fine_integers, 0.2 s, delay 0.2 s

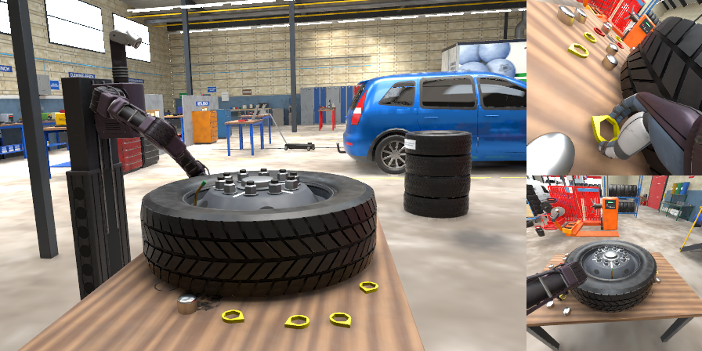R 480 -64 19, 0 0 -100, 99 -16 0, 37, tips 13 15 104, 20 65 105, 5 65 105, -8 33 51, -18 33 46. Base. Camera 1026 -1646 463, -22 96 -17, 98 22 -3
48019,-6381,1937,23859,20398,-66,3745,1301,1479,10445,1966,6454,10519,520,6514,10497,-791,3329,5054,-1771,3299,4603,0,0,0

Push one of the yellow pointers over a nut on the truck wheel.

48121,-6261,8470,24390,19775,-13,2279,1364,2244,10354,1910,6119,10446,518,6191,10429,-793,3382,4966,-1770,3399,4478,0,0,0
